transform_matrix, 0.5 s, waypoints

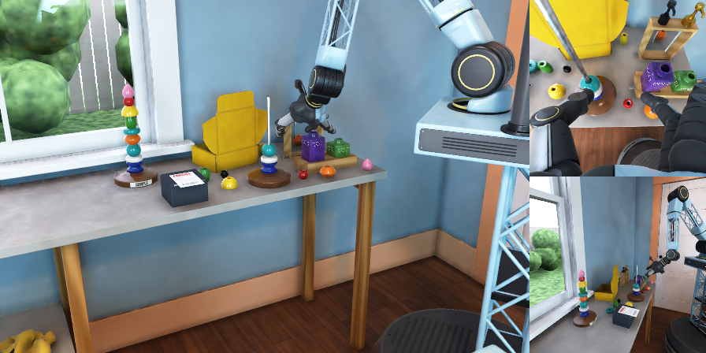R 615 -21 186, 55 -46 -70, -62 -78 3, 81, tips 0 -53 176, 30 123 159, 0 51 178, -30 125 157. Camera -100 1554 666, 44 -83 -35, -89 -46 -1
matrix: 0.560 -0.619 0.551 0.615 -0.415 -0.785 -0.460 -0.021 0.717 0.029 -0.696 0.186; gripper: 0.081; thumb: 0.000 -0.053 0.176; index: 0.030 0.123 0.159; middle: 0.000 0.051 0.178; ring: -0.030 0.125 0.157

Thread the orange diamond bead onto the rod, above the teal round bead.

matrix: 0.368 -0.867 0.335 0.565 -0.616 -0.498 -0.610 -0.062 0.696 0.018 -0.717 0.162; gripper: 0.082; index: 0.030 0.125 0.157
